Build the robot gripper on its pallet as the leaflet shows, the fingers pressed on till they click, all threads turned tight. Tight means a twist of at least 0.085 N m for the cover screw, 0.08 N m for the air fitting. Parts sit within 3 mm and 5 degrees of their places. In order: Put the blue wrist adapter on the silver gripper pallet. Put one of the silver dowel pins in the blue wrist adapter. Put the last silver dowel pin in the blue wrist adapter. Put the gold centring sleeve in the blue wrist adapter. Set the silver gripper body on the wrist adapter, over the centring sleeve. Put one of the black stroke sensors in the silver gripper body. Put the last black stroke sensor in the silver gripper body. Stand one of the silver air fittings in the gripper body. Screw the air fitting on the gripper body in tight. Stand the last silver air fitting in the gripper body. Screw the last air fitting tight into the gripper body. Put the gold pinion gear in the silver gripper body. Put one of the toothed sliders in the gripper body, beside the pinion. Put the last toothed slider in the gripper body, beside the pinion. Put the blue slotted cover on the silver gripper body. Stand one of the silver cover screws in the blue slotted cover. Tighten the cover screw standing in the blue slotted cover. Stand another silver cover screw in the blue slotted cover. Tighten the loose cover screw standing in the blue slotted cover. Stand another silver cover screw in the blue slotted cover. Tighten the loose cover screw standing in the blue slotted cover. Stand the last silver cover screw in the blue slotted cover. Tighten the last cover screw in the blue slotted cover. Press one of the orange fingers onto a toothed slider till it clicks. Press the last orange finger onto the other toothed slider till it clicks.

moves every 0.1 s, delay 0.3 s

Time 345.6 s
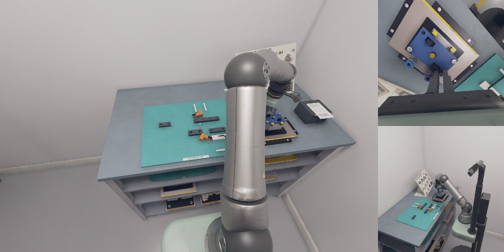C549 R592643391500600500443500418009e531551332 E491549

hold
R501499500500499500500
R501496500500493500500
R500492500500485500500
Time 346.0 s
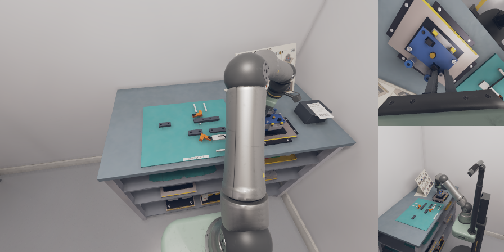C549 R592643391500600500443500418015e531551332 E491549

R499490500500473500500
R500491500500461500500
R501494500500454500500
R500497500500450500500
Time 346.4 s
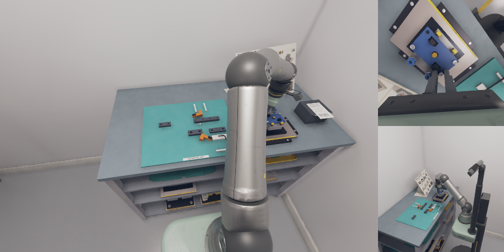C549 R592641391500600500458500409015e533549330 E491549

R500499500500449500500
R500500500500449500500
R500500500500449500500e510496495
R500500500500449500500
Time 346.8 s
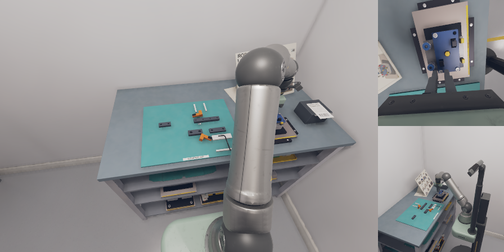C549 R592639391500600500537500407015e538546326 E491549

R500500500500449500500
R500500500500449500500
R500500500500449500500
R500500500500449500500
